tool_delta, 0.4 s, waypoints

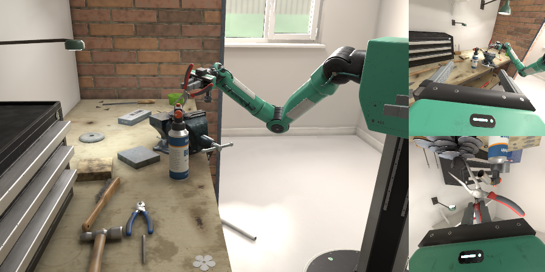R -60 281 1223, -52 7 -85, 85 14 -51, 16. L 391 183 666, -78 7 62, 62 4 78, 110. Camera 557, 1 36 93, 100 -2 0

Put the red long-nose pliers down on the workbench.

R489509501501502496484 L500499503500500500500
